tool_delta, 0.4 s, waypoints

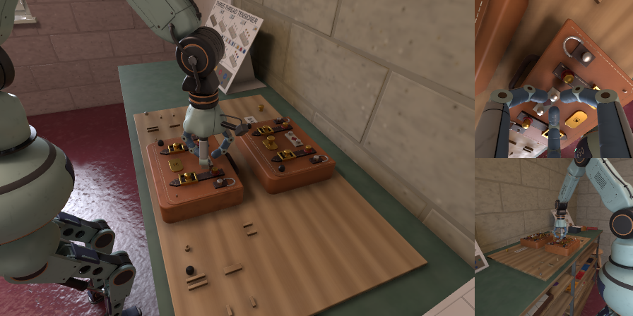R -59 419 512, 1 100 0, -87 1 -49, 22, tips 0 -19 133, 16 10 133, -16 10 133. Base. Camera 503, 2 63 78, 100 -3 0

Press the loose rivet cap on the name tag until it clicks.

R500500496500500500487t500507500i493496500m506496500 B500500500
